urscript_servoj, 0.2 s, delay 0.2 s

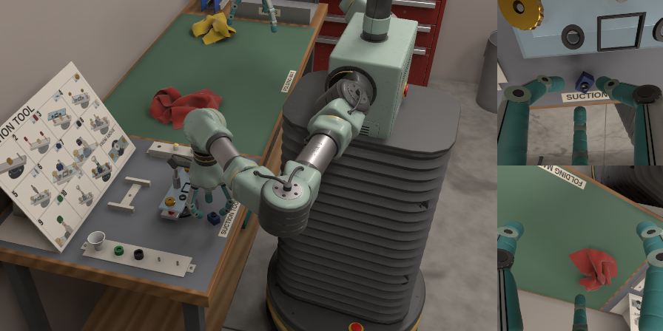R joints 112 41 -77 109 -118 141 110, 410 -191 1059, 0 0 -100, 0 100 0, 142, tips 0 -82 147, 71 41 147, -71 41 147. L joints 127 92 -122 131 -126 116 -58, 294 428 853, 0 -1 -100, 51 -86 0, 46, tips 0 31 146, 26 -16 147, -26 -15 146. Torso joints 249. Base. Camera -156 1327 1784, 28 -73 -63, -93 -36 0
servoj([1.9601, 0.7123, -1.3482, 1.8987, -2.0648, 2.4539, 1.9202]) # right
rq_move(0) # right
set_thumb([0.000, -0.082, 0.147]) # right
set_index([0.071, 0.041, 0.147]) # right
set_middle([-0.071, 0.041, 0.147]) # right
servoj([2.2168, 1.6069, -2.1310, 2.2929, -2.1995, 2.0200, -1.0140]) # left
rq_move(173) # left
set_thumb([0.000, 0.031, 0.146]) # left
set_index([0.026, -0.016, 0.147]) # left
set_middle([-0.026, -0.015, 0.146]) # left
set_torso([0.249])
set_base([0.000, 0.000, 0.0000])

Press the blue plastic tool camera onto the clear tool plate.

servoj([2.1580, 1.6070, -2.1743, 2.2972, -2.2063, 1.9067, -0.9444]) # left
set_index([0.026, -0.015, 0.147]) # left
set_middle([-0.027, -0.016, 0.146]) # left
set_base([0.000, 0.000, 0.0002])
